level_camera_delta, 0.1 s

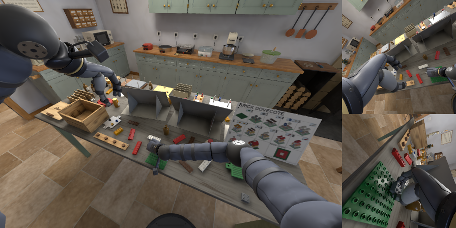R -98 681 392, 16 87 46, -92 -4 39, 25, tips 15 26 124, 23 66 125, 6 66 125, -10 43 56, -22 42 51. L -203 227 327, 0 100 0, -15 0 -99, 43, tips 15 -18 125, 24 -76 125, 6 -76 126, -10 -40 67, -21 -39 59. Base. Head 0 43. Camera 709, 0 68 73, 100 0 0

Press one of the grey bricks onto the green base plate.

R501501504497493500486t504534486i498483494m500483492r500500500l500500500 L500500501500500500501t500500500i500501500m500501500r500501499l500500500 B500500500 E501500
